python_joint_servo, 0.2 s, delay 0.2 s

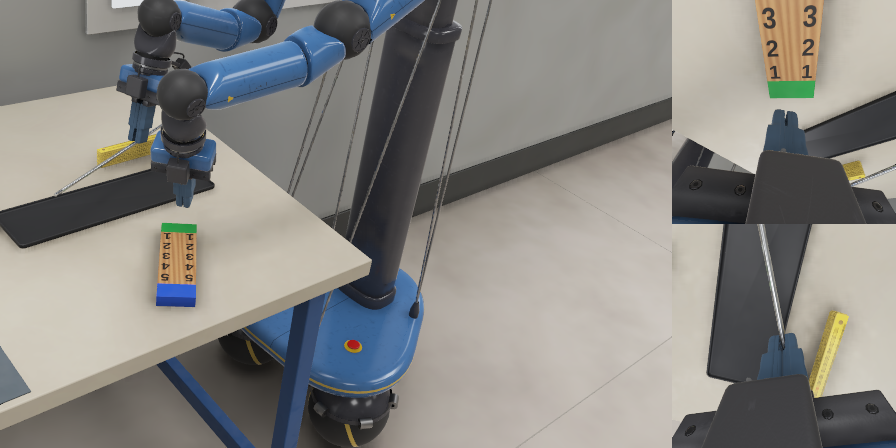R joints -14 24 87 2 -96 -6, 611 -74 88, 24 9 -97, 35 -94 0, 4. L joints -4 55 32 10 -97 42, 666 139 87, -20 -16 -97, 62 -78 0, 1. Torso joints 725. Camera 1399 1039 835, -66 -51 -55, -68 71 15
right.servo_j([-0.248, 0.420, 1.521, 0.031, -1.680, -0.105])
right.gripper.move(0.004)
left.servo_j([-0.064, 0.954, 0.555, 0.178, -1.700, 0.741])
left.gripper.move(0.001)
torso.move(0.725)

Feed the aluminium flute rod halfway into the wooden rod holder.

right.servo_j([-0.248, 0.420, 1.523, 0.031, -1.680, -0.105])
right.gripper.move(0.000)
left.servo_j([-0.078, 0.881, 0.699, 0.146, -1.720, 0.789])
left.gripper.move(0.040)
